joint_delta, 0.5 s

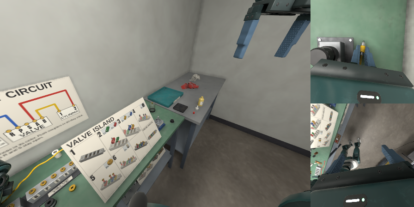R joints -11 139 39 86 -41 108 -154, 366 -312 1400, 0 0 -100, 0 -100 0, 110. L joints 83 78 -124 85 -110 69 141, 303 604 865, -26 39 -88, 84 54 0, 14. Torso joints 489. Base. Camera 117 -13 1437, 83 -11 -55, -13 -99 0

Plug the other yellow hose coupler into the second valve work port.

R500501500499500500500500 L525504527498554534422486 B500500500
